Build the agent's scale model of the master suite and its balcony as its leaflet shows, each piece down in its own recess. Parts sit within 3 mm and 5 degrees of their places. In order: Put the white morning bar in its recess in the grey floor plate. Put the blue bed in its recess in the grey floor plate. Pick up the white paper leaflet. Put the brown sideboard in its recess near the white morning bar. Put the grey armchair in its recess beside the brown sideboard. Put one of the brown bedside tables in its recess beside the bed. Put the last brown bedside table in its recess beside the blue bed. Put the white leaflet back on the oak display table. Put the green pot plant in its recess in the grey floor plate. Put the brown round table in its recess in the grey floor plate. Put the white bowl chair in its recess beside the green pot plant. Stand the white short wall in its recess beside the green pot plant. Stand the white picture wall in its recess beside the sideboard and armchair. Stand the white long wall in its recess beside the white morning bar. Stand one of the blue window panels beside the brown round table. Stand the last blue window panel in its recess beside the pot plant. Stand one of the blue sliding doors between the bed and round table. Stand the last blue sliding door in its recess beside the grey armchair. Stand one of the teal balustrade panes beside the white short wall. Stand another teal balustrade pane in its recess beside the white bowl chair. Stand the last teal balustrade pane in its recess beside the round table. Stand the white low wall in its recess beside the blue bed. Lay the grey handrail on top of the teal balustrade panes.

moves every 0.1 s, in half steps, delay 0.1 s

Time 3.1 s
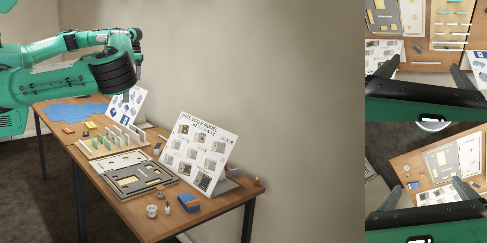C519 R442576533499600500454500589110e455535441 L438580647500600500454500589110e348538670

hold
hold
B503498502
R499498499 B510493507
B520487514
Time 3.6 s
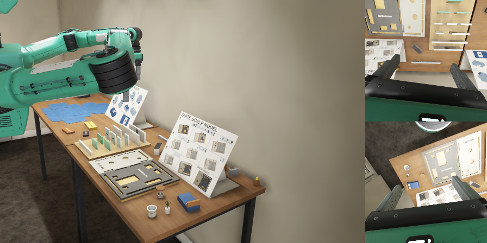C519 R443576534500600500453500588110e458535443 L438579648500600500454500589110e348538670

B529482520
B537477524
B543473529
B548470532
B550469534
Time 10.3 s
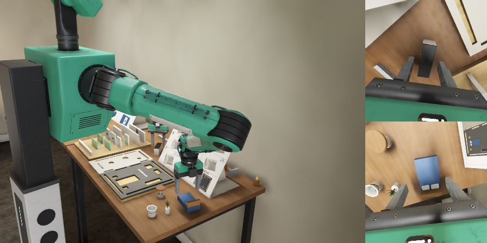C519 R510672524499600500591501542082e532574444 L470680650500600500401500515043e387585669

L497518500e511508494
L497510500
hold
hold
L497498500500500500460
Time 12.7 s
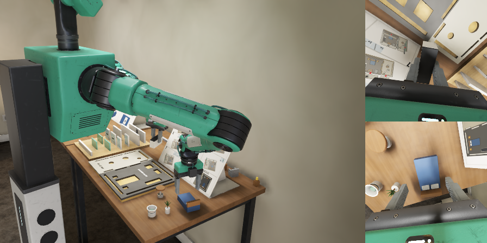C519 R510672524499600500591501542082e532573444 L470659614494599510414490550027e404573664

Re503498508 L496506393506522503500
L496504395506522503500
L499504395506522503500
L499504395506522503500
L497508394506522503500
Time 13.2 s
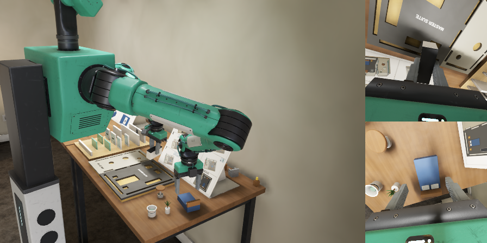C519 R510672524499600500591501542082e532573445 L470660584495598518426484566027e424577649

L497514397504522501500e566518422
L498520408506522500500
L498528422506520500500
L497534448504514501500
L498530476503508500500
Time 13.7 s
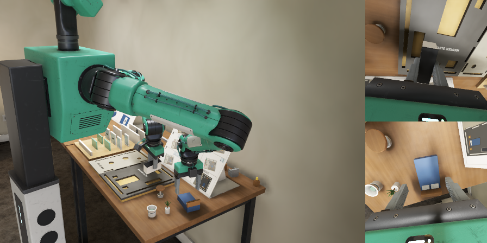C519 R510672524499600500591501542082e532573445 L470667561497597524440479577027e438584630

L497518492
L499504499499502499500
hold
L497498500500500500500
L499500499
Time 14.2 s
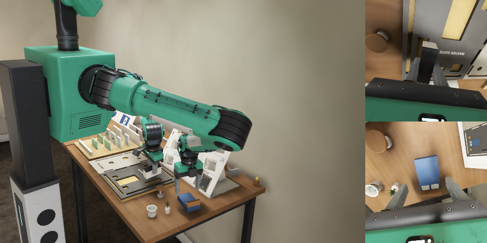C519 R510672524499600500591501542082e532573445 L470670560498597524442479579027e438585628

L504514498501500499500
L508528497
L503526497
L500518500
L497512500e504502493
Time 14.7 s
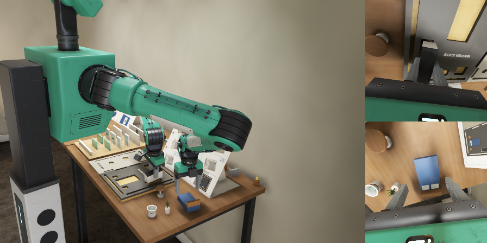C519 R510672524499600500591501542082e532573445 L472676560498597524442479578027e438589626

L497508500
L497504497
L496502496
L497500494
L497500494
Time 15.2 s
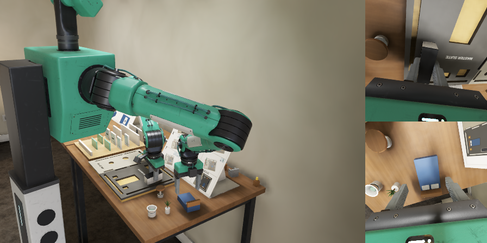C519 R510672524499600500591501542082e532573445 L472677559498597524442479578027e439589625

L497504497487500499500
L494508500473498497500
L494514503467498494500
L497516503470500494500
L497508500481500496500
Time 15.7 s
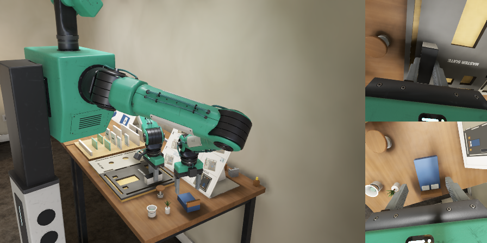C519 R510672524499600500591501542082e532573445 L472680560501600504441497581027e431593635

hold
hold
hold
L497504497500500500513
hold
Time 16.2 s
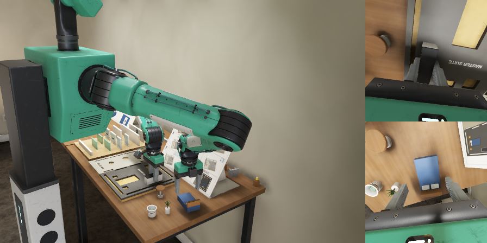C519 R510672524499600500591501542082e532573445 L472680560501600502441499581027e429593636

L497502500
hold
R497500500 L497492500
R503510500500500497500 L497466500
R510522498 L499438501500498500500e507464510
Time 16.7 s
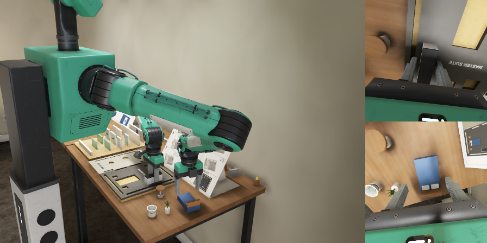C519 R510673524500600500591500542082e532574445 L471678560501600502441499581040e430592637

R507540498 L506430505500486506500e509462508
R503554500500500500490 L515436514500474511528e506468508
R500548500 L522444520501468514500
R499530501500500500460 L529446522499468516500
R496512499500500500460 L533448523499468516500
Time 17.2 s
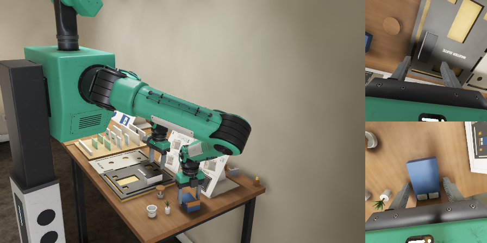C519 R512685524500600500591500542058e533578449 L477661564491600501425492565068e431584639

R496504499501500499490 L535452524498468514500
R496504499501500499490 L536454525498468514500
R496504499500500500490 L538454527496468513500
L539454525496468513500
L539456525495468514500
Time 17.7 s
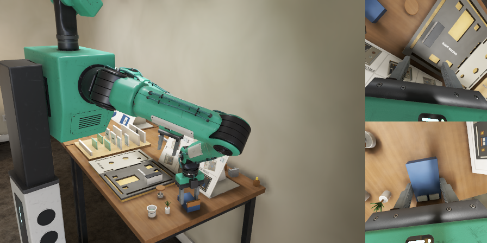C519 R512685524500600500591500542057e533578449 L487648571478597492410482540068e433580639

L539456523493468513500
L538454524493468510500e506486497
L538454524493468510500e506484497
L539454523490468510500e508486494
L540454521490468510500
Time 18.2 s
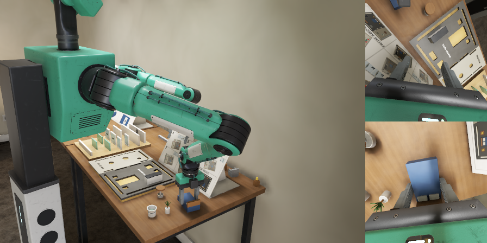C519 R512685524500600500591500542057e533578449 L499636578471593477404473512068e434576638

L542454522490468510500
L541454524489468509500
L541454524489468509500
L542454522488468508500
L542454522489468506500
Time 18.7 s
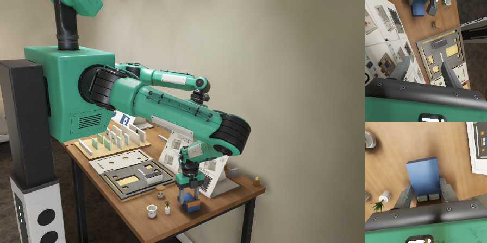C519 R512685524500600500591500542057e533578449 L511623584473587458408464486068e437573636

L543454524487468505500
L543454524487468505500
L546458526487468505500
L548464525486468503500
L548482525485468502500
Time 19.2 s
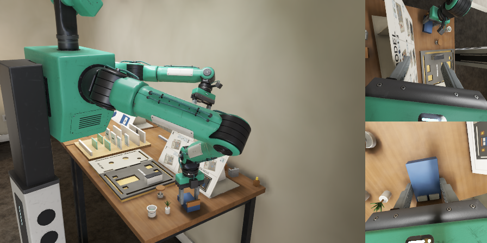C519 R512685524500600500591500542057e533578449 L524612591484579441418456464068e440570632

L543500524486468501500
L529516513486468501500e497516500
L513524504486470501500
L503516503493482499500
L497504500499494499500
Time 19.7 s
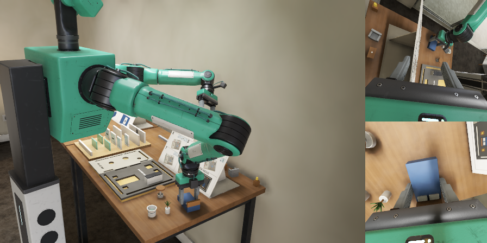C519 R511685524500600500591500542057e533578449 L532616595500571430430450449068e438575633

hold
hold
R497490500
R497476500500504500500
R492450503500516500500
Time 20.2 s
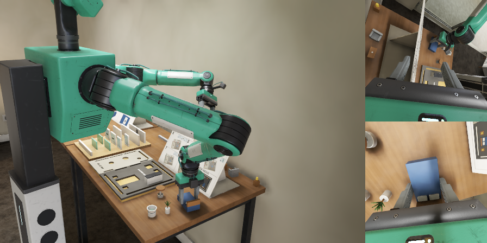C519 R511683524500600500591500541057e533578448 L532616594501571430430450449068e438575634

R479428508499528501500e501474493
R462428517497534503500
R449438526496534504500
R438454532496534504500
R431468537496534504500
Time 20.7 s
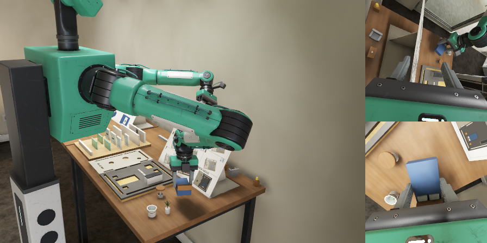C519 R501666529497600498599503511057e534575451 L532616594501571430430450449068e438575634

R424478538497534503500
R422484540499534504500
R422488540499534504500e511530570
R422488540499534504500e509532573
R422488540500534506500e501538569
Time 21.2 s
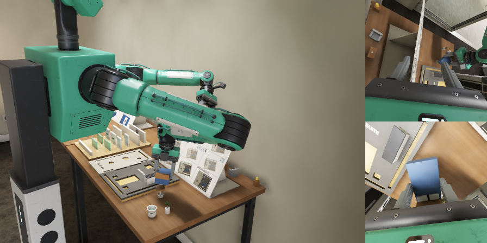C519 R482662539493600497598506482057e537582465 L532616594501571430430450449068e438575634

R422490540499534507500e497540571
R422490540500536506500e490542575
R421490538499536504500e487546573
R421490541500534506500e482548573
R422496543500534506500e477548572
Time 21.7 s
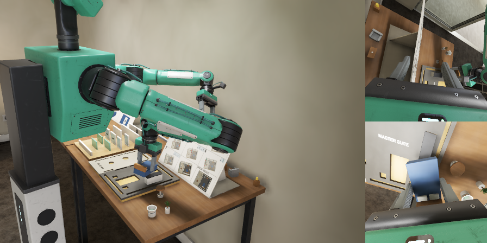C519 R459660551487599500585511448057e535596489 L532616594501571430430450449068e438575634

R424506541502534504500
R428516537502534504500
R442530531502534504500
R458540521502532504500
R476540511502524504500
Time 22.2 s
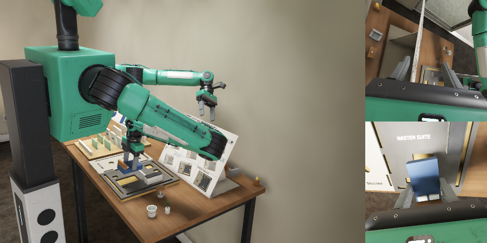C519 R442666560484599506563514424057e525612501 L532616595501571430430450449068e438575634

R489532503501514501500e491516492
R496518502
hold
R497498500500500500500
hold
R499502499
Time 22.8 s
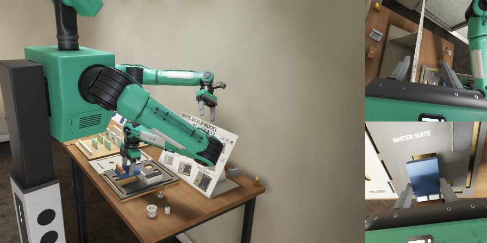C519 R441671561484598507558516420057e523615501 L532616594501571430430450449068e438575634

R496516499
R493528502499500501500
R493524502
R496516502
R499512501
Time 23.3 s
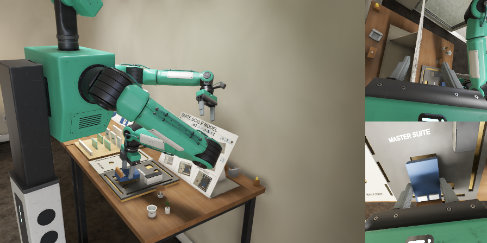C519 R440676561483598507558515420057e522617500 L532616594501571430430450449068e438575634

R499510499
R499506499
R503502500
R506500500
R504500498497502497500
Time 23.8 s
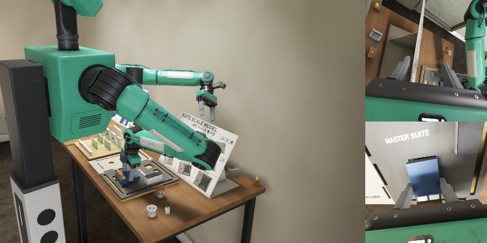C519 R441679562483598507558516420057e522617499 L532616594501571430430450449068e438575634

R503506497494502489500
R501512499491502481500
R499518499489500476500
R499520499489500479500
R499512499494500486500e490504532
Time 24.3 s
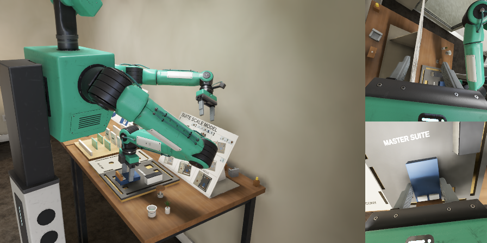C519 R440681562496600501559503419057e517620508 L532616595501571430430450449068e438575634

hold
hold
hold
R500502497500500500513
hold
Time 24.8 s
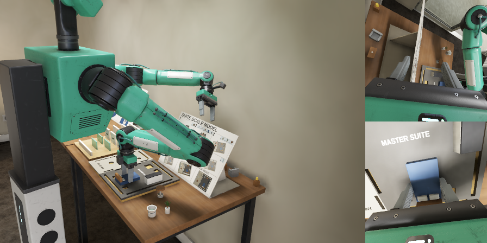C519 R440682562499600499559500419057e517620510 L532616594501571430430450449068e438575634

L497498500
R499500499
R499492499 L496504499
R497456500 L494534497
R497416500 L493562499500500500468
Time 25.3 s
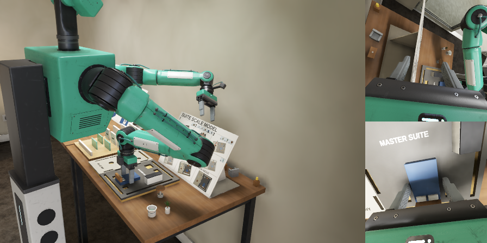C519 R441681561499600499559500419070e518619510 L532617594501571430430450449068e438577633

R497402500 L493558499
R497406500e515466531 L494540497500500500460
R499418501501500499500e514466529 L496518499500500500460
R497432500
R496460499
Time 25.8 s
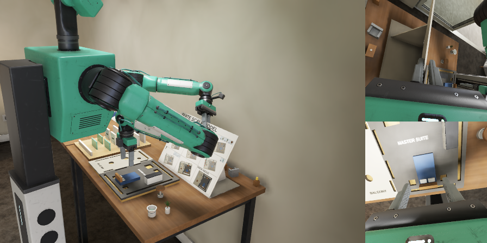C519 R441656562500600500559500419070e521612517 L531629594500571429430450449003e438582631

L496496499
R499498499
hold
hold
R497500500
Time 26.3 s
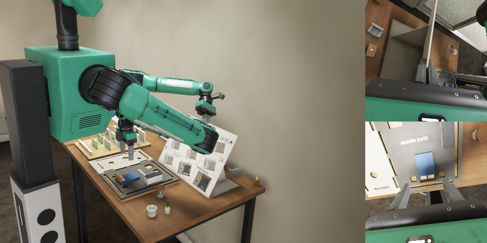C519 R441653562500600500559500419070e521611517 L531629594500571430430450449003e438582631

L494494500
L493494499
hold
L496496499
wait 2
L494484497
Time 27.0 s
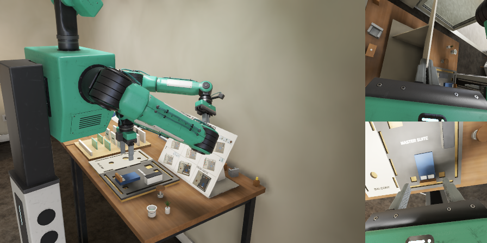C519 R441653562500600500559500419070e521611517 L531629594501571430430450449003e437582632

L491468498
L487442505
L484422515e491462524
L469416534
L454422553
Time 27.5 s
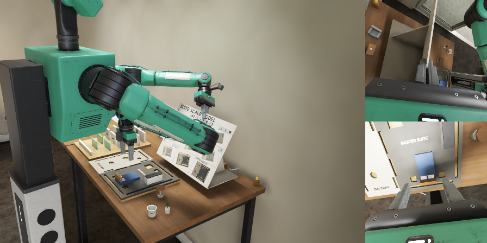C519 R441653561500600500559500419070e521611517 L528613598500571430430450449003e433575640

L442438569
L435456576
L431466581e443490556
L430474582e440488553
L431478583e441490546
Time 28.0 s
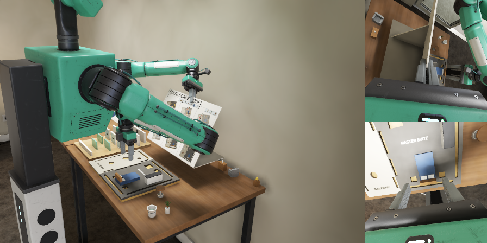C519 R440653562500600500559500419070e521611517 L511602619501571430430450449003e417571656

L431478583
L430476582
L431476581
L432476582
L434478580e450486525
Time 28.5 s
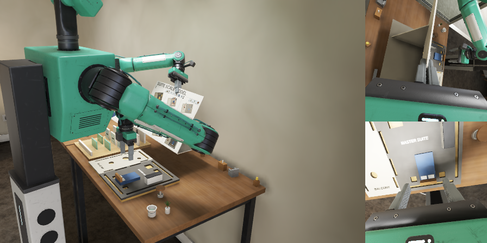C519 R440653562500600500559500419070e521611517 L492596642501571430430450449003e399569667

L434476580
L431476581
L432478579
L434482580
L434496580
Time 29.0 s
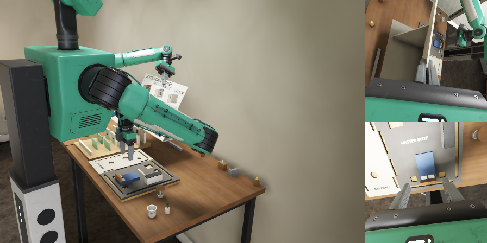C519 R440653562500600500559500419070e521611517 L473591665501571430430450449003e385566673

L438510573e471496508
L455530551e480504504
L476540526
L490528507
L499506499
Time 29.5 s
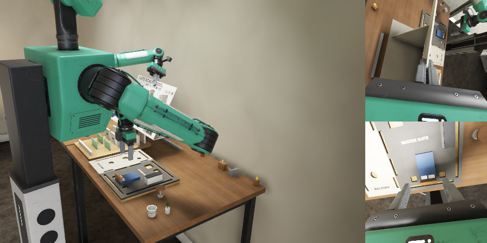C519 R440653562500600500559500419070e521611517 L463598678501571429430450449003e379568674

hold
hold
hold
hold
L500498494
L501498493
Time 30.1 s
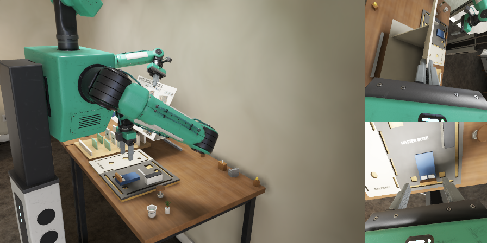C519 R440653562500600500559500419070e521611517 L463599678501571430430450449003e379568674

hold
L501496496
hold
hold
R536500511500486500478
R573502524500470500500
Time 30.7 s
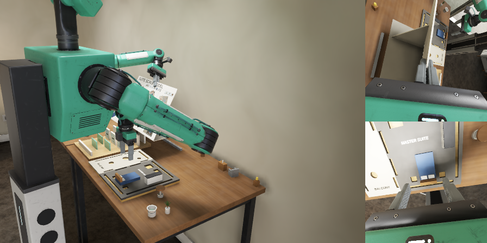C519 R443653563500600500562500422060e523609516 L463599678501571430430450449003e380568674

R592504530501464499500
R599508532501464499500
R600510533500464500500
R600510533500464500500
R600510533500464497500
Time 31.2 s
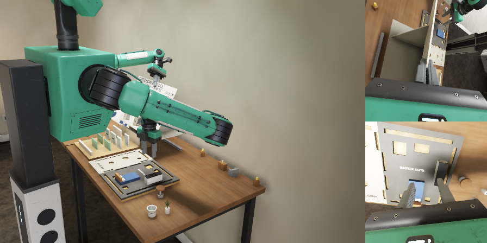C519 R470656573499600500585500447048e533595504 L464599678501571430430450449003e379568674

R602510534500464497500
R602510534500464500500e516464482
R602510534501464499500e514468488
R603510533501464499500e508476494
R600510533500464500500
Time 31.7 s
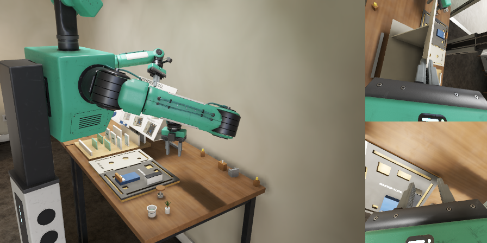C519 R499659583500600499598500479048e537587500 L464599678501571430430450449003e379568674

R599510534501464499500
R600512533501464499500
R602510534501464499500
R599510534500464497500
R600510533500464497500
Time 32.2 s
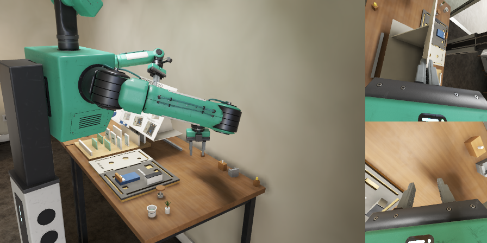C519 R527662594500600500599500514048e537584503 L464599678501571430430450449003e379568674

R600512533500464500500
R598516533500466500500
R596522532500464497500
R576532524500464497500
R550538516501466499500
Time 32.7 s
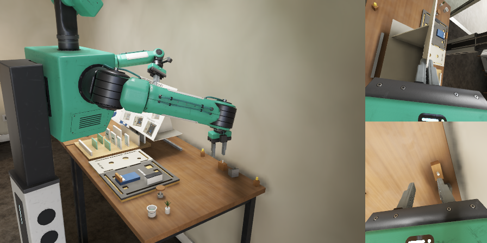C519 R551667602500600500590500543048e535584512 L464599678501571430430450449003e379568674

R523526508501480499500
hold
hold
hold
R500498497500498500500
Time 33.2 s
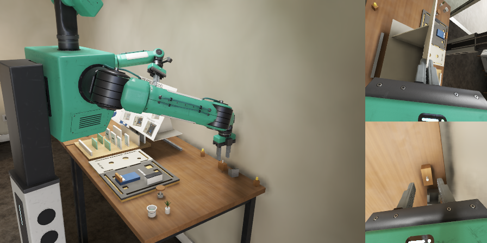C519 R556672604500600500585500553048e533587517 L463599678501571430430450449003e379568674

hold
R499506501500502500500
R499522504500504500500
R500536506500504500500
R499542501
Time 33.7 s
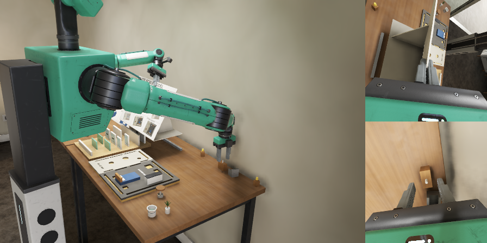C519 R556677605500600500585500552048e531590520 L464599678501571430430450449003e379568674

R499540499500500500490
R500528497
R498516496
hold
hold
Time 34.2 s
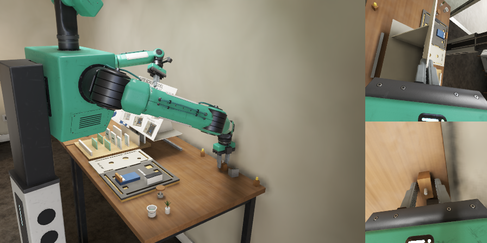C519 R556684605499600500585501552038e528594522 L464599678501571430430450449003e379568674

R499496499501500499462
hold
hold
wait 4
R498498496
R500496494
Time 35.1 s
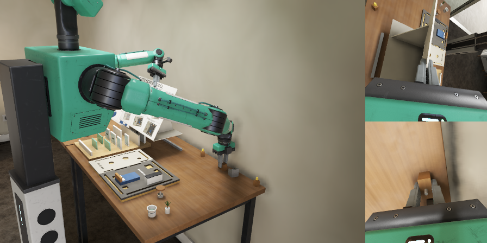C519 R556684605500600500585500552023e529594522 L464599678501571430430450449003e379568674

hold
hold
hold
R488486489
R474472481
R448464479500500506500
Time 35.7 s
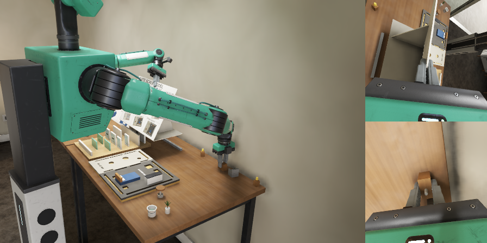C519 R555682604500600500585499552023e531592518 L464599678501571430430450449003e379568674

R423462478502498510500
R407470477502498510500
R397480476500498511500
R393486474502496513500
R393488474502496513500
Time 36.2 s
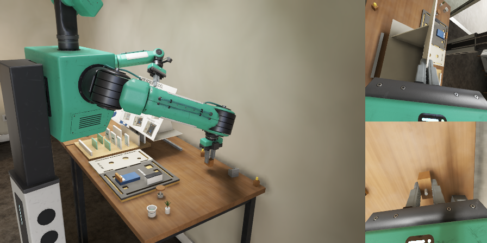C519 R535675599494600501584505553023e534590509 L464599678501571430430450449003e379568674

R396488474502498513500e502504483
R393488474502498513500e501504487
R394486476500498511500
R396488474500496511500
R396488474502496510500
